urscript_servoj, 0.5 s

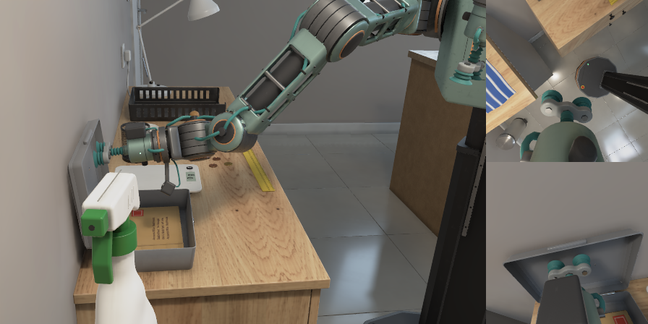R joints 91 0 -31 69 36 30 62, 707 -587 192, 71 -70 -13, -70 -71 2, 0. L joints 142 4 57 103 38 -43 104, 458 -26 389, -1 -16 -99, -100 7 0, 40. Torso joints 756. Camera 1238 124 535, -76 -53 -38, -59 81 4
servoj([1.5929, 0.0084, -0.5421, 1.2105, 0.6366, 0.5171, 1.0891]) # right
rq_move(255) # right
servoj([2.4721, 0.0727, 0.9972, 1.7902, 0.6665, -0.7444, 1.8116]) # left
rq_move(0) # left
set_torso([0.756])

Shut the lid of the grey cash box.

servoj([1.5240, 0.0667, -0.5559, 1.0333, 0.6159, 0.4629, 1.0453]) # right
servoj([2.4718, 0.0722, 0.9969, 1.7894, 0.6666, -0.7457, 1.8111]) # left
